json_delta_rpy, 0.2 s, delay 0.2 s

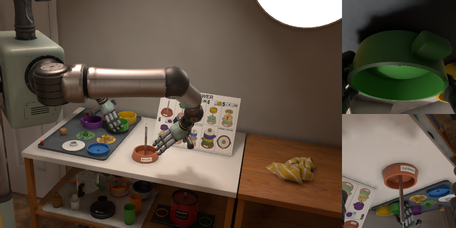R 605 -83 168, -4 54 -84, -100 -7 0, 126, tips 0 -75 145, 23 74 147, 0 74 147, -23 74 147. L 595 445 49, 47 -23 -85, 44 90 1, 104, tips 0 60 146, 23 -59 147, 0 -62 147, -23 -58 148. Base. Camera -217 -1292 937, 51 76 -39, 84 -53 6

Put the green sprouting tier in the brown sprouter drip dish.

{"left": {"position": {"x": 6.5, "y": -20.7, "z": 34.1}, "rotation": {"roll": 0.0, "pitch": 0.0, "yaw": 2.0}, "grip": 0.71}}
